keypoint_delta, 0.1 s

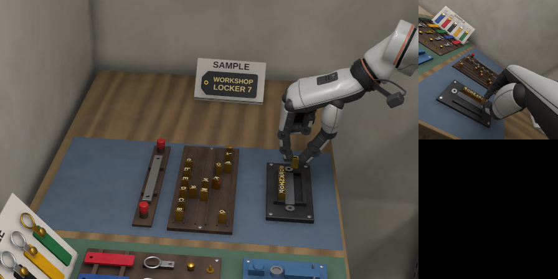R 191 726 1166, -18 98 1, -98 -18 10, 0, tips 21 51 176, 23 81 178, 9 64 89, -14 61 80, -31 60 72. Base. Camera 799, 1 51 86, 100 -3 0

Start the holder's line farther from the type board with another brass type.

R508519506499500501507502500t501513496i502488496m500500500r500501500l501499500 B500500500
